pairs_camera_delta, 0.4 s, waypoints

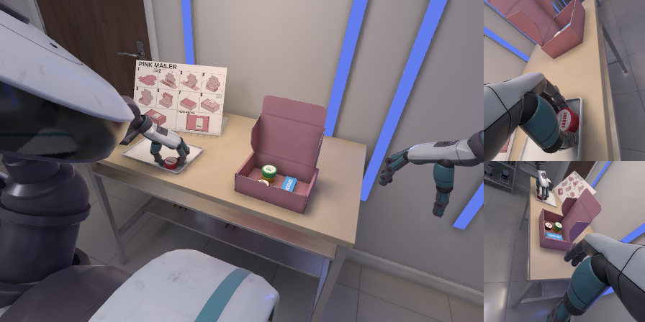R 409 77 676, -5 82 58, -58 -49 65, 110, tips 21 -8 153, 30 123 154, 6 123 155. L -266 0 1049, -7 67 74, -99 4 -13, 45, tips 21 -24 153, 30 -90 155, 5 -88 154. Base. Camera 1445, 4 -81 -58

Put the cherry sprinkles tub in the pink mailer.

R: position x=+0 y=+0 z=+0 grip=-1 thumb thumb_x=+0 thumb_y=+0 thumb_z=+0 index index_x=+0 index_y=-1 index_z=+0 middle middle_x=+0 middle_y=-1 middle_z=+0 | L: position x=+3 y=-51 z=-45 rotation rx=+0.0 ry=+0.4 rz=+0.2 grip=-15 thumb thumb_x=+1 thumb_y=-12 thumb_z=-2 index index_x=+0 index_y=+8 index_z=-1 middle middle_x=+0 middle_y=+3 middle_z=-1 | base forward=+0 left=+0 turn_left=+0.0
